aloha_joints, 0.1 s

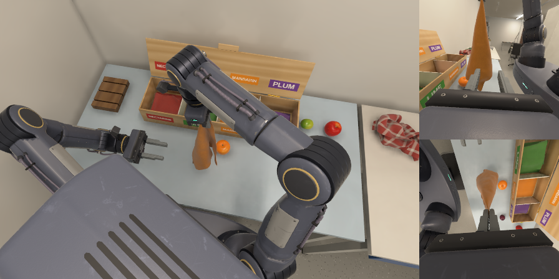R joints -37 31 16 78 -26 97 145, 381 18 377, 0 -17 -98, 100 -1 0, 2. L joints 46 43 10 114 45 81 22, 342 172 190, 0 -100 0, -100 0 0, 40. Torso joints 566. Base. Camera 37 -58 1003, 42 8 -90, 19 -98 0
[0.795, 0.744, 0.166, 1.987, 0.779, 1.420, 0.391, 0.37, -0.646, 0.545, 0.275, 1.354, -0.458, 1.688, 2.535, 0.02, 0.566, 0.000, 0.000, 0.000]

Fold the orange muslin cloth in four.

[0.795, 0.744, 0.166, 1.987, 0.779, 1.420, 0.391, 0.37, -0.658, 0.564, 0.275, 1.336, -0.458, 1.690, 2.545, 0.00, 0.567, 0.000, 0.000, 0.000]
